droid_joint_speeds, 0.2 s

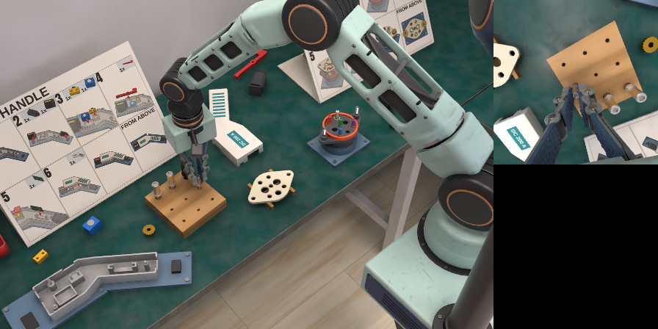R joints -16 50 8 86 -9 44 35, 557 206 80, 0 0 -100, 14 99 0, 10. Torso joints 379. Base. Camera -213 609 1116, 53 -37 -76, -62 -79 -4

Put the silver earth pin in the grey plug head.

[0.04, -0.26, 0.06, 0.04, 0.00, 0.23, 0.00, 0.95, 0.002, 0.000, 0.000, 0.00]
